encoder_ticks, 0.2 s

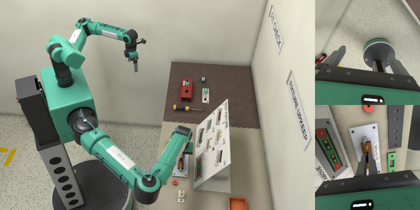R joints 82 70 -93 113 -97 81 -17, 506 -382 70, 0 0 -100, -87 50 0, 6. L joints 96 62 -84 120 97 -98 59, 484 291 228, 0 0 -100, 0 -100 0, 110. Torso joints 625. Base. Camera 41 -1209 1437, 26 65 -71, 92 -39 -2
2979,2843,984,3329,946,2966,1857,6,3135,2754,1087,3416,3157,937,2717,110,625,0,0,2048

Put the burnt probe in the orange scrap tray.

2995,2847,997,3334,963,2991,1854,0,3135,2754,1087,3415,3157,937,2717,110,625,0,0,2048
